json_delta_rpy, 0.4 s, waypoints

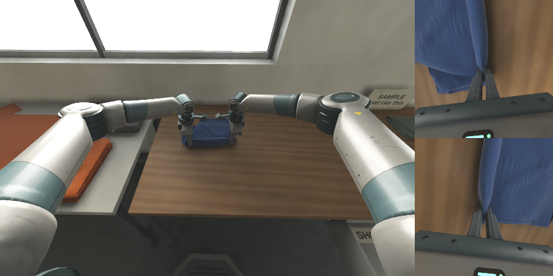R 720 -108 819, 8 1 -100, 99 10 8, 10. L 696 117 820, 8 0 -100, -99 -10 -8, 8. Base. Head 2 46. Camera 135 3 1445, 69 2 -72, 4 -100 0

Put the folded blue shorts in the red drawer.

{"right": {"position": {"x": 3.2, "y": -1.0, "z": 12.4}, "rotation": {"roll": -0.4, "pitch": 0.1, "yaw": -0.2}, "grip": 0.04}, "left": {"position": {"x": 3.7, "y": 1.8, "z": 12.2}, "rotation": {"roll": 0.3, "pitch": -0.1, "yaw": 0.2}, "grip": 0.04}, "base": {"forward": -0.1, "left": -0.2, "turn_left": 0.0}, "head": {"pan": 0.2, "tilt": 0.0}}
